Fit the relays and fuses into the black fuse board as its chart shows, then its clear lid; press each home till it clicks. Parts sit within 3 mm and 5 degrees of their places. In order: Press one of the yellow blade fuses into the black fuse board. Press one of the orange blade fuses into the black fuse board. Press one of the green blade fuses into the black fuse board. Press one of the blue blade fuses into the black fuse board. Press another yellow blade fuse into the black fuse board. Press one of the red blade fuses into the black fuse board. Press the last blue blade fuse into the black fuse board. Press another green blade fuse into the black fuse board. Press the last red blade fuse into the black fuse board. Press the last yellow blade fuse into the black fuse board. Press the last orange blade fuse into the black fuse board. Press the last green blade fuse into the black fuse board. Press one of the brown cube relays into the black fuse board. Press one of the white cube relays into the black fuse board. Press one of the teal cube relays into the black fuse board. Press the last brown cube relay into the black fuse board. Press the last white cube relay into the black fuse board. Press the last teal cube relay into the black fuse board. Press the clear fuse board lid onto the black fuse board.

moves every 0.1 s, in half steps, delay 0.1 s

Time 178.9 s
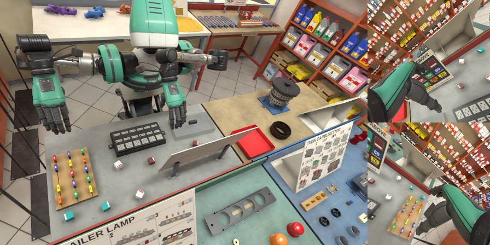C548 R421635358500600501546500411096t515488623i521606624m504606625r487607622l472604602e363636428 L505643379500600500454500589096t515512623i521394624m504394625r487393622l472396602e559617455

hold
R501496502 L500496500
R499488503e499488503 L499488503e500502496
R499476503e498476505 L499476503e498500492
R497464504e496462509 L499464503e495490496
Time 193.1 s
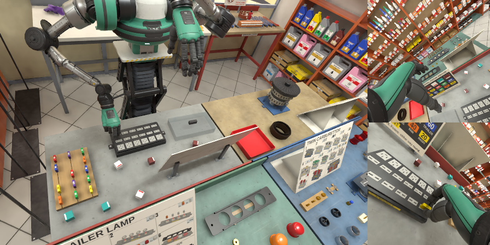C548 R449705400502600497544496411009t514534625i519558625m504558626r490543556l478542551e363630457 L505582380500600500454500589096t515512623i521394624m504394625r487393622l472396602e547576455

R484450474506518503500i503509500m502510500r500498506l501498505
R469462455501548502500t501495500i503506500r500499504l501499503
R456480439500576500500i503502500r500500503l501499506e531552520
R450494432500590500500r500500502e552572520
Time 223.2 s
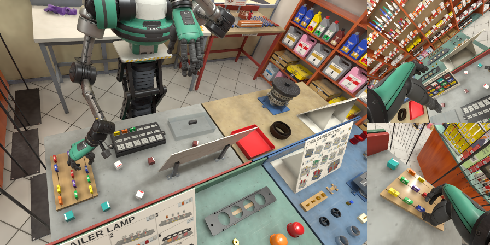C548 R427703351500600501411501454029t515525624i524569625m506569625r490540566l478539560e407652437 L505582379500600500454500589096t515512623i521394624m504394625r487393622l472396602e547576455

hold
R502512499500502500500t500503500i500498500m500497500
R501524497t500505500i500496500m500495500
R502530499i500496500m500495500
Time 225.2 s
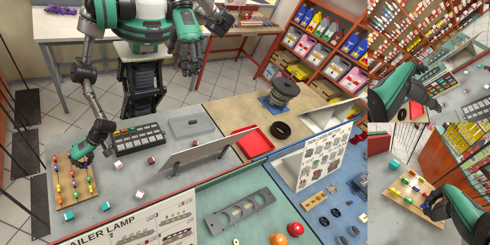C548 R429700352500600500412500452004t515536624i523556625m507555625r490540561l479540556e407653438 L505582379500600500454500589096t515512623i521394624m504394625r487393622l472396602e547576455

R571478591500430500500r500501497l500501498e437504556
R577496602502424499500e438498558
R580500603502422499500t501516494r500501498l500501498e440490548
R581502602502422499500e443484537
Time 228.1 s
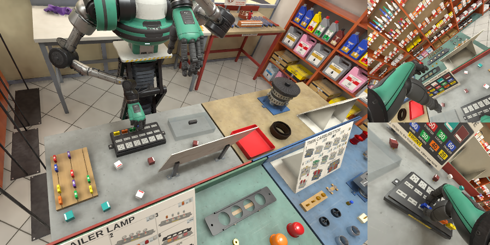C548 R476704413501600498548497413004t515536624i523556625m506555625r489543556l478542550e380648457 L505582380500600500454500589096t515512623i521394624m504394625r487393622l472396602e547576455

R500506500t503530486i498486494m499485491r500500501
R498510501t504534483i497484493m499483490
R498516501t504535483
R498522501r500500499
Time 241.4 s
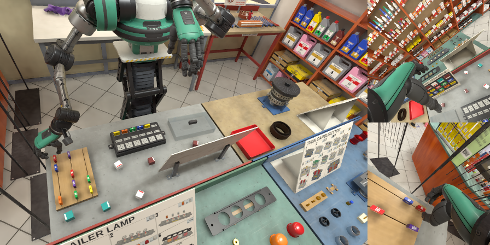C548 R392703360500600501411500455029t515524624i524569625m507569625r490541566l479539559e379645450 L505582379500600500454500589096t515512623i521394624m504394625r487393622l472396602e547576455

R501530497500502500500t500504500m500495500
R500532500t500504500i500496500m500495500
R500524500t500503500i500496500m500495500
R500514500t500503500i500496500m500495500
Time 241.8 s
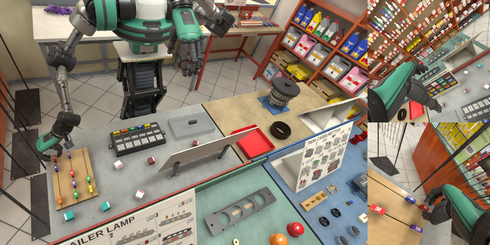C548 R392709360500600501411500455020t515529624i524565625m507563625r490541566l479539559e381646449 L505582379500600500454500589096t515512623i521394624m504394625r487393622l472396602e547576455

Rt500503500i500496500m500495500
Rt500504500i500496500m500495500
Rt500504500i500496500m500495500
Rt500504500i500496500m500494500
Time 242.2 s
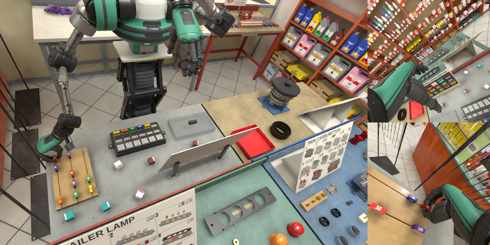C548 R392710360500600501411500455010t515533624i524559625m507557625r490541566l479539559e382647449 L505582379500600500454500589096t515512623i521394624m504394625r487393622l472396602e547576455

Rt500499500i500496500m500499499
Ri500495500
R503496501i500495500
R503488501t500505499i499500499m499498499
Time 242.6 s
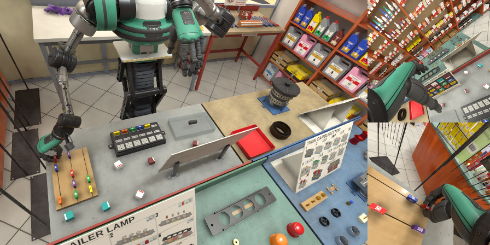C548 R392710360500600501411500455008t515532625i524555626m507555625r490541566l479539559e382647449 L505582379500600500454500589096t515512623i521394624m504394625r487393622l472396602e547576455

R502460499t501511497i499498498m499495498r500500498l500500499
R506432503500498500500t501516495i498494497m499492497r500500497l500500497e478484501
R534420521500490500500t501516495i498492497r500500497e472482508
R565426540500478500500t501514495r500500497l501500497
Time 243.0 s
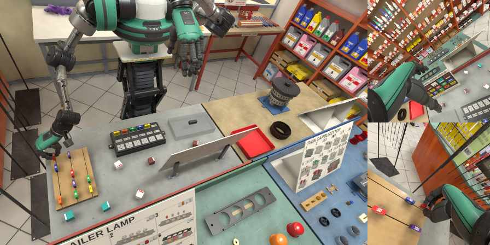C548 R393701360500600500411500454004t515535624i524555625m506554625r490540564l479540557e378644450 L505582379500600500454500589096t515512623i521394624m504394625r487393622l472396602e547576455

R595454558500462500500m500492496r500500497
R612482569500450500500r500500497l501501498
R621500574502444499500r500500497l500500498e485496524
R621502574502442499500e487494514
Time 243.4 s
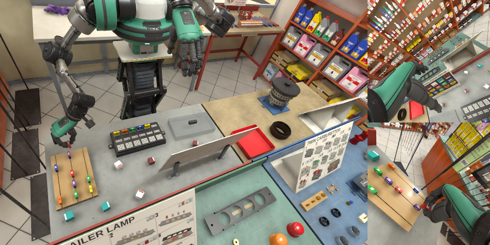C548 R410693371500600500424499435004t515535624i523555625m507554625r490540561l479540555e376644455 L505582380500600500454500589096t515512623i521394624m504394625r487393622l472396602e547576455

R620502572502440499500r500501497l500500498e493496508
R621500574502440499500e502502504
R621500574502442499500e508506498
R621500574501442497500r499501499l500501499e514510492
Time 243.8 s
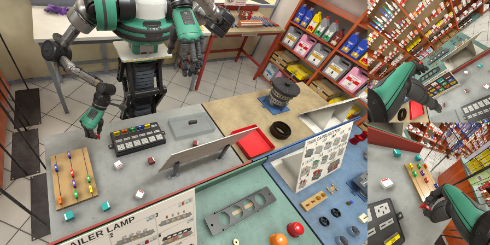C548 R434693386499600500457500410004t515535624i523555625m507554625r490541558l479540552e374643457 L505582379500600500454500589096t515512623i521394624m504394625r487393622l472396602e547576455

R621500574501440497500
R621500574502440499500
R621500574502442499500r500501499l500501499
R621500574501442497500
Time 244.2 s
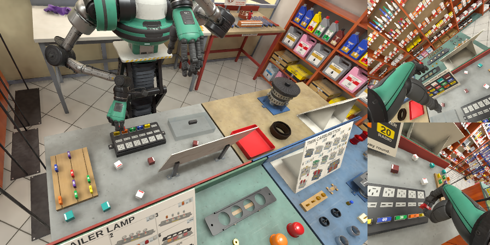C548 R462693403499600500502500400004t515535624i523555625m507554625r490542557l478541552e381648455 L505582380500600500454500589096t515512623i521394624m504394625r487393622l472396602e547576455

R621500574501444497500e553526485
R617504571501448497500e560528484
R602516559501462497500e561528495
R577532547502478499500e555524505
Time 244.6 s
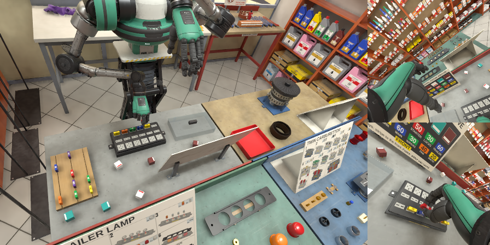C548 R483693415499600500535500406004t515535624i523555625m507554625r490543556l478542551e390652453 L505582380500600500454500589096t515512623i521394624m504394625r487393622l472396602e547576455

R545540528
R518538513499496498500t500514496i499493498m499491495
R504526503
hold
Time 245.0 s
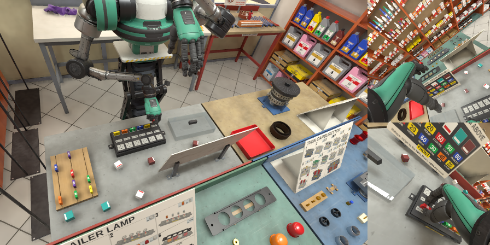C548 R494700422499600500545501410004t515535624i523555625m507554625r490543556l478542551e398656454 L506582380500600500454500589096t515512623i521394624m504394625r487393622l472396602e547576455

hold
hold
R500500500500498504500
R499500498499496507500
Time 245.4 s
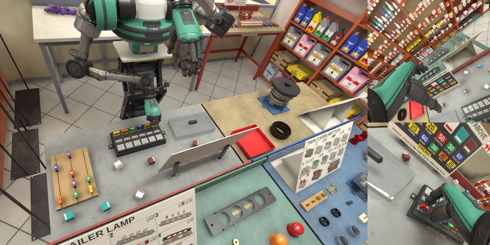C548 R494701422500600500545500411004t515535624i524554625m507554625r490543556l478542551e398656454 L505582379500600500454500589096t515512623i521394624m504394625r487393622l472396602e547576455

R499502498
R499506498
R500510500
R500512500
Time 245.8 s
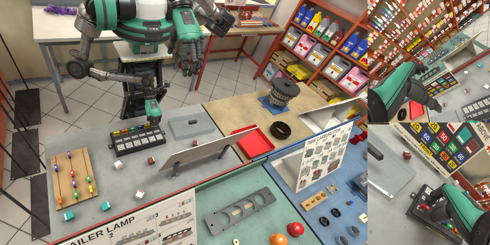C548 R494702422497600500546501411004t515535624i524554625m507554625r490543556l478542551e398656453 L505582379500600500454500589096t515512623i521394624m504394625r487393622l472396602e547576455

R501510502
hold
hold
Ri499495498
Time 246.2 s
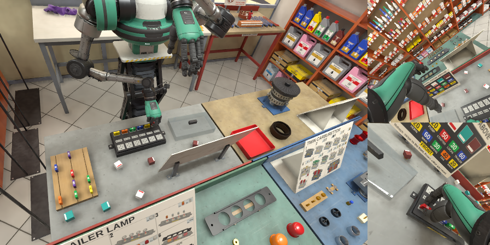C548 R494703422497600500546501411004t515535624i524554625m507553625r490543556l478542551e398656454 L505582380500600500454500589096t515512623i521394624m504394625r487393622l472396602e547576455

Rt501518494i498493497m499490495
R498506501t502529487i497488494m498485491l500500501
R498510501t503533484i497485493m498482489
R498516501t504534483i497485493
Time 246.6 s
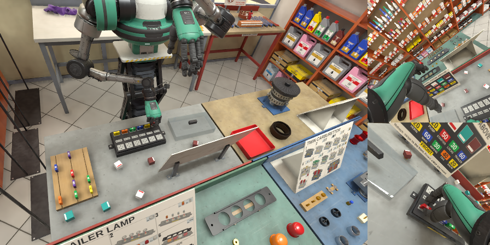C548 R494704421497600500546501411003t515536624i524554625m507553624r490543556l478542551e398656454 L505582380500600500454500589096t515512623i521394624m504394625r487393622l472396602e547576455

R501520502m498481489l501500500
R501522502
R498524501
R498524501
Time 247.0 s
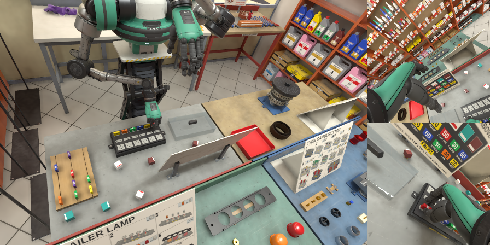C548 R494706422498600499546501411003t514536624i524554625m505553624r490543556l478542551e399656454 L505582380500600500454500589096t515512623i521394624m504394625r487393622l472396602e547576455

R498516501
Rt505534483i496484492m499484491
hold
Rt504527489i498487495m499487494
R498508501t501509497i502496499m499495498
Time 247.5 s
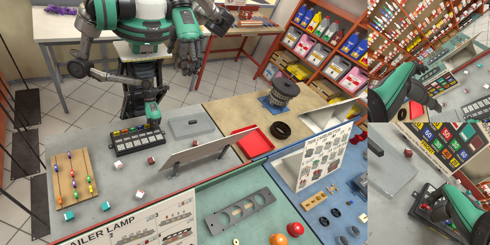C548 R494706422498600499546501411003t514536624i520554624m507553624r490543556l478542551e399656454 L505582380500600500454500589096t515512623i521394624m504394625r487393622l472396602e547576455

R498502501t500499500i502500500m499500500
R498500501t500499500i501501500m500501500
R498496501t500499500i501502500m500502500
R498488501501500497500t500499500i501502500m500502500
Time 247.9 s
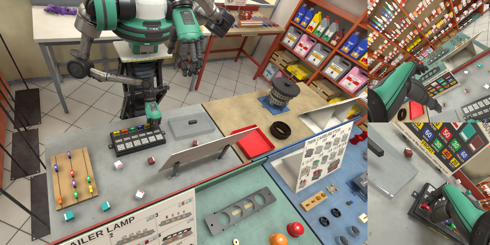C548 R494706422497600500546501411007t514533624i523555625m505554625r490543556l478542551e399656454 L506582379500600500454500589096t515512623i521394624m504394625r487393622l472396602e547576455

R495478498501500493500t500495500i500506500m500507500r500499501l500499501
R484462488500502496500t501490500i500512500m500512500r500497503l500500503
R468454474499506498500t501493500m501511500r500498506l500498505e471484484
R439464453500518500500l500499503e458476484
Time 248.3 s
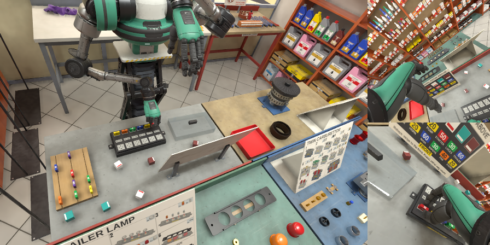C548 R492700420500600500546500411023t515526624i523565625m505565625r490540558l478541553e394654453 L505582380500600500454500589096t515512623i521394624m504394625r487393622l472396602e547576455

R412484433500532500500r500500503l501498504e443472492
R398496423500544500500r500500502
R395500422500552500500r500500502l501499503
R395500422501556502500r500500502
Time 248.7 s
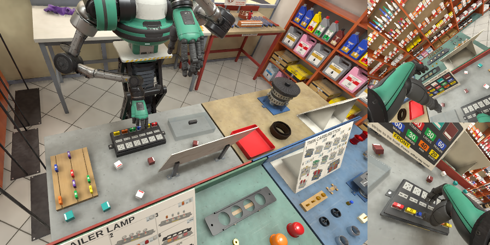C548 R477697409500600500527500404029t515524624i523568625m506569625r490540563l479539558e386650452 L505582379500600500454500589096t515512623i521394624m504394625r487393622l472396602e547576455

R396500424501558502500r500500502
R395500422499558503500r500500502e482488500
R397500421499558503500e487490498
R397500421498558501500e495494496
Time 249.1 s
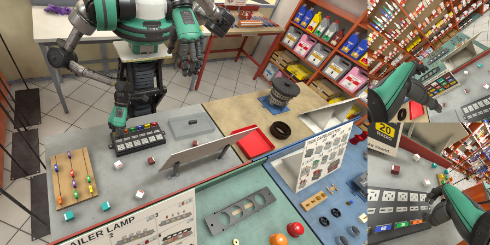C548 R453697391500600500482501402029t515524624i523568625m506569625r490540566l479539559e379646453 L505582380499600500454500589096t515512623i521394624m504394625r487393622l472396602e547576455

R395500422500558500500
R395500422501558502500
R396500424499558503500
R398500423499558503500e518504474
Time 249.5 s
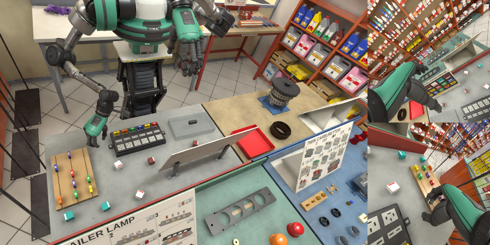C548 R433697376501600501448501414029t515524624i523568625m506569625r490540566l479539559e380646453 L505582379500600500454500589096t515512623i521394624m504394625r487393622l472396602e547576455

R398500423499556503500e521502466
R398500423498552501500e521498459
R402502427498546501500
R414506437499532503500
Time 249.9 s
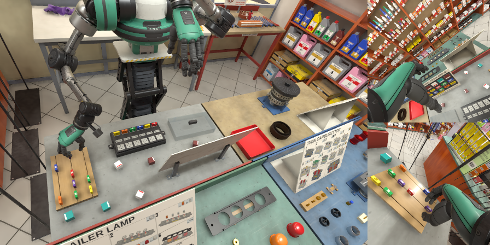C548 R412697361501600501419501441029t515524624i523568625m506569625r490540566l479539559e384647446 L505582379500600500454500589096t515512623i521394624m504394625r487393622l472396602e547576455

R432514450501518502500
R459524470
R484530486
R496522497
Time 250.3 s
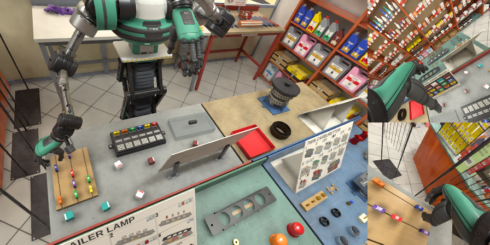C548 R397701350500600501411501455029t515524624i523568625m506569625r490540566l479539559e387646440 L505582379500600500454500589096t515512623i521394624m504394625r487393622l472396602e547576455

hold
hold
hold
R502512499t500502500i500498500m500498500
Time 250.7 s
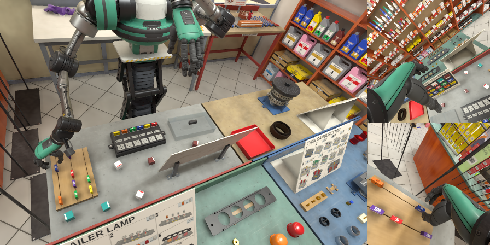C548 R397703349500600501411500455029t515524624i523568625m506569625r490540566l479539559e387646440 L505582380500600500454500589096t515512623i521394624m504394625r487393622l472396602e547576455

R504524498500502500500t500504500i500496500m500496500
R504532498i500496500m500496500
R502532499t500504500i500496500m500496500
R500524500t500503500i500496500m500496500
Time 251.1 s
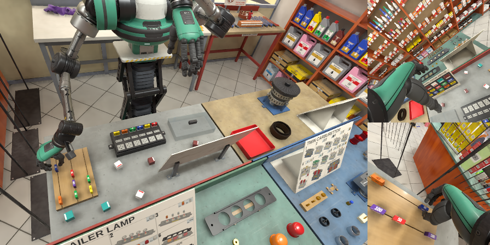C548 R397709349500600501410500456020t515529624i523564625m506564625r490540566l479539559e390647439 L505582379500600500454500589096t515512623i521394624m504394625r487393622l472396602e547576455

R500514500t500503500i500495500m500495500
Rt500503500i500495500m500495500
Rt500503500i500495500m500495500
Rt500503500i500495500m500495500
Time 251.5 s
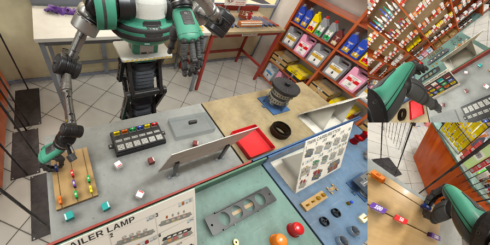C548 R397711349500600501410500455012t515532624i523559625m506559625r490540566l479539559e390647439 L505582379500600500454500589096t515512623i521394624m504394625r487393622l472396602e547576455

Rt500503500i500495500m500495500
R500500500t500504500i500495500m500495500
Rt500502499i500498499m500499499
R501496502t501508498i499497498m500497498r500501498l500501499
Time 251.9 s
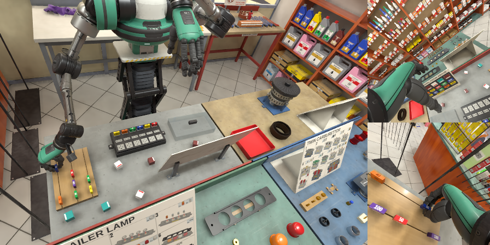C548 R397710349500600501410500455006t515533625i524554626m506555626r490540566l479539559e390647439 L505582379500600500454500589096t515512623i521394624m504394625r487393622l472396602e547576455

R501488502t501514495i498494497m499494496r500500497l501500497
R500462500t501515495i498493497r500500497l501500497
R505438502500496500500t501515495i499492497m499492496r500500497l501500497e476486502
R527420517500478500500m500493497r500500497
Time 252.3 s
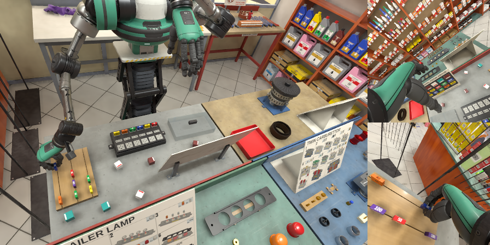C548 R398705349500600500411500455004t515535624i523555625m506554625r490540563l479539557e389647440 L505582379500600500454500589096t515512623i521394624m504394625r487393622l472396602e547576455

R553422540500456500500r500500497l500500498
R580450561500434500500r500500497l500500498
R596480573502418499500
R606498579502410499500r500501497l500501498e441470543
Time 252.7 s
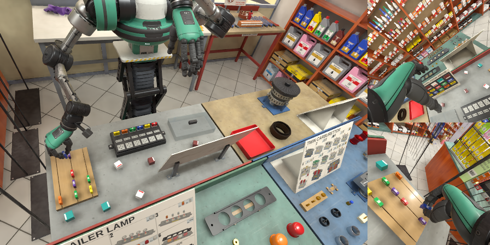C548 R410693358500600500432500427004t515535624i524554625m507555625r490540559l479539554e380643446 L505582379500600500454500589096t515512623i521394624m504394625r487393622l472396602e547576455

R609500580502408499500e444462530
R609502580502408499500e452460517
R608502579501410497500m499492496r499501499l500501499e462460505
R606502579501412497500e473462492
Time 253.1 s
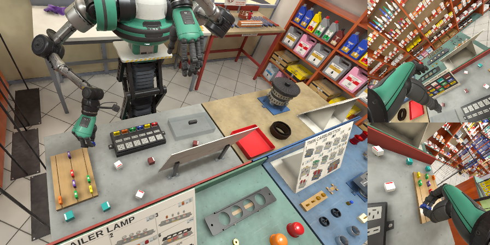C548 R432693374499600500489500401004t515535624i524554625m507555625r490541557l479540552e369637452 L505582380500600500454500589096t515512623i521394624m504394625r487393622l472396602e547576455

R602504577502416499500
R587518565502436499500t502515495r500502499l500501499
R565532549501460497500
R537540528501480497500
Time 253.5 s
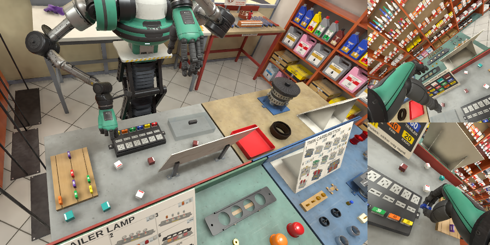C548 R451695389499600500539500408004t515535624i524554625m507554625r490542556l478542551e366632450 L505582380500600500454500589096t515512623i521394624m504394625r487393622l472396602e547576455

R516536512
R504524503
hold
hold
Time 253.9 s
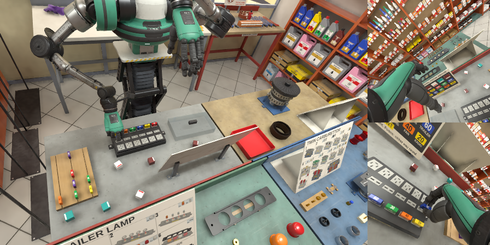C548 R454701391500600500544500410004t515535624i524554625m506554625r490543556l478542551e369636451 L505582379500600500454500589096t515512623i521394624m504394625r487393622l472396602e547576455

hold
R496500497501504502500
R495502498499506503500
R496506497
R498508501
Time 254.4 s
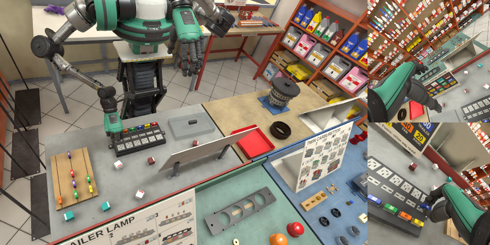C548 R454701391499600500542501409004t515535624i524554625m506554625r490543556l478542551e369636452 L505582379500600500454500589096t515512623i521394624m504394625r487393622l472396602e547576455

R500512500
R501514502
R500510500
hold
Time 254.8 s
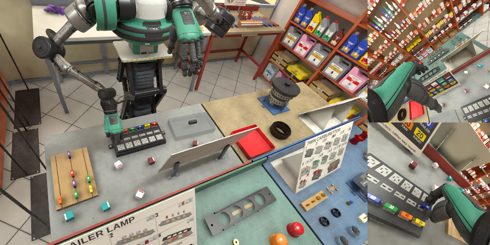C548 R454704391499600500542500409004t515535624i524554625m506554625r490543556l478542551e370637452 L505582380500600500454500589096t515512623i521394624m504394625r487393622l472396602e547576455

hold
R498506501t503518493i497491496m499491495
R500510500t504529487i496485494m499486493r500500501l501499501
R501516502t505533484i496483493m498484491
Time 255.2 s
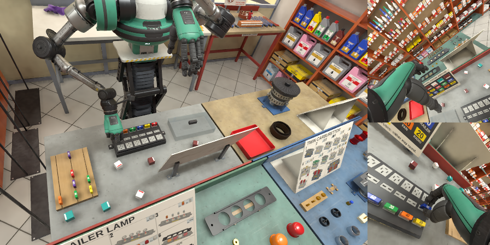C548 R454704391499600500542500409004t515535624i523554625m507554625r490543556l478542551e370638453 L505582380500600500454500589096t515512623i521394624m504394625r487393622l472396602e547576455

R499522503t505533484i496483492
R499524503r500500499l500501500
R500526504503500501500t504534483
hold
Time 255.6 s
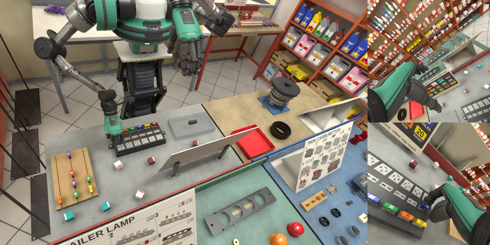C548 R453706390499600499542500409002t517535624i527552625m509553624r490543557l478541551e370638453 L505582380500600500454500589096t515512623i521394624m504394625r487393622l472396602e547576455

hold
R500510504t502527489i494488495m496488494
R500504504t500509497i498496498m498496498
R499500503t500499500i501500500m501500500
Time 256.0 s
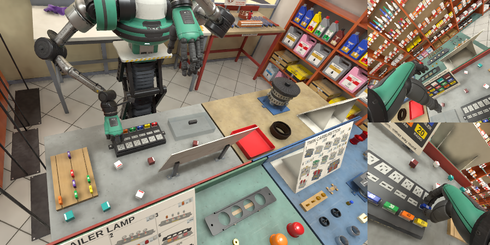C548 R453706390499600500542500409003t516535624i527553625m507554625r490543556l478542551e371639453 L505582380500600500454500589096t515512623i521394624m504394625r487393622l472396602e547576455

R499496503t500499500i501501500m502501500
R498490505501500497500t500499500i500501500m501501500
R498480505t500498499i500502499m500502499
R494462492499506498500t500495500i500506499m500506499r500499502l500499501
